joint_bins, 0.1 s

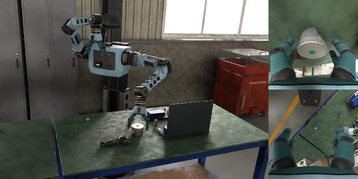R joints 140 2 -95 75 140 -100 -15, 342 67 1288, 0 0 -100, 0 100 0, 112, tips 19 -66 131, 19 66 131, -19 66 131, -19 -66 131. L joints 96 79 -119 96 -104 52 130, 499 469 895, 32 9 -94, -29 96 0, 98, tips 18 57 131, 19 -57 131, -19 -57 131, -19 57 131. Torso joints 738. Base. Camera 1822 986 1594, -88 -37 -31, -40 91 5

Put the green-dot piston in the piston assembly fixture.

128 128 128 128 128 128 128 255 128 128 128 128 128 128 128 128 128 128 128 128 123 133 130 122 156 114 72 223 128 128 128 128 128 128 128 128 128 128 128 128 128 128 128 128
